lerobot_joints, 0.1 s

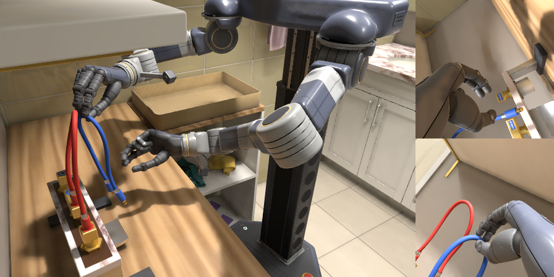R joints 40 75 -82 105 -2 -37 74, 614 -22 1151, 73 37 -57, 51 26 82, 4, tips 17 39 123, 24 59 126, 7 57 124, -10 43 56, -22 42 51. L joints 12 78 -127 102 -33 -70 40, 520 -59 965, 99 9 -11, -10 99 -7, 29, tips 15 -25 124, 24 -69 125, 7 -69 125, -10 -40 66, -21 -39 59. Torso joints 578. Base. Camera 804 583 1432, -55 -66 -50, -77 64 0
{"right_j1.pos": 39.7, "right_j2.pos": 74.5, "right_j3.pos": -82.1, "right_j4.pos": 104.5, "right_j5.pos": -1.5, "right_j6.pos": -36.6, "right_j7.pos": 73.6, "right_grip.pos": 4, "right_thumb_x.pos": 16.8, "right_thumb_y.pos": 38.7, "right_thumb_z.pos": 123.5, "right_index_x.pos": 23.8, "right_index_y.pos": 58.7, "right_index_z.pos": 125.7, "right_middle_x.pos": 6.7, "right_middle_y.pos": 56.6, "right_middle_z.pos": 124.3, "right_ring_x.pos": -10.0, "right_ring_y.pos": 43.1, "right_ring_z.pos": 55.9, "right_little_x.pos": -21.8, "right_little_y.pos": 41.6, "right_little_z.pos": 51.1, "left_j1.pos": 12.4, "left_j2.pos": 77.7, "left_j3.pos": -126.5, "left_j4.pos": 101.7, "left_j5.pos": -32.6, "left_j6.pos": -70.4, "left_j7.pos": 40.1, "left_grip.pos": 30, "left_thumb_x.pos": 14.6, "left_thumb_y.pos": -24.9, "left_thumb_z.pos": 124.0, "left_index_x.pos": 23.7, "left_index_y.pos": -68.6, "left_index_z.pos": 125.0, "left_middle_x.pos": 6.7, "left_middle_y.pos": -68.6, "left_middle_z.pos": 124.8, "left_ring_x.pos": -9.7, "left_ring_y.pos": -40.0, "left_ring_z.pos": 66.1, "left_little_x.pos": -21.3, "left_little_y.pos": -39.2, "left_little_z.pos": 59.5, "t1.pos": 577.6, "forward.pos": 0.0, "left.pos": 0.0, "turn_left.pos": 0.0}

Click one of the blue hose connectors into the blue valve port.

{"right_j1.pos": 41.1, "right_j2.pos": 78.7, "right_j3.pos": -83.7, "right_j4.pos": 96.1, "right_j5.pos": 4.8, "right_j6.pos": -18.6, "right_j7.pos": 72.7, "right_grip.pos": 0, "right_thumb_x.pos": 16.7, "right_thumb_y.pos": 55.4, "right_thumb_z.pos": 117.0, "right_index_x.pos": 21.7, "right_index_y.pos": 47.7, "right_index_z.pos": 121.7, "right_middle_x.pos": 5.6, "right_middle_y.pos": 49.8, "right_middle_z.pos": 120.6, "right_ring_x.pos": -10.1, "right_ring_y.pos": 43.4, "right_ring_z.pos": 55.6, "right_little_x.pos": -21.1, "right_little_y.pos": 40.8, "right_little_z.pos": 52.0, "left_j1.pos": 17.6, "left_j2.pos": 80.9, "left_j3.pos": -126.3, "left_j4.pos": 100.2, "left_j5.pos": -36.6, "left_j6.pos": -59.1, "left_j7.pos": 48.4, "left_grip.pos": 30, "left_thumb_x.pos": 14.2, "left_thumb_y.pos": -25.2, "left_thumb_z.pos": 124.2, "left_index_x.pos": 23.8, "left_index_y.pos": -69.1, "left_index_z.pos": 125.1, "left_middle_x.pos": 6.7, "left_middle_y.pos": -68.6, "left_middle_z.pos": 124.9, "left_ring_x.pos": -9.7, "left_ring_y.pos": -39.9, "left_ring_z.pos": 65.5, "left_little_x.pos": -20.7, "left_little_y.pos": -38.8, "left_little_z.pos": 58.7, "t1.pos": 577.6, "forward.pos": -0.1, "left.pos": -0.1, "turn_left.pos": 0.0}
